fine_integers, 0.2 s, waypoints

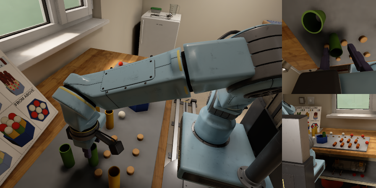R 463 333 88, 1 0 -100, 0 -100 0, 44. Base. Camera 290 569 495, 15 -80 -59, -97 -24 8
46347,33255,8819,-31413,56,-141,4435,0,0,0

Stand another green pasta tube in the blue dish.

46380,33075,8827,-31415,48,-146,4435,0,1,0
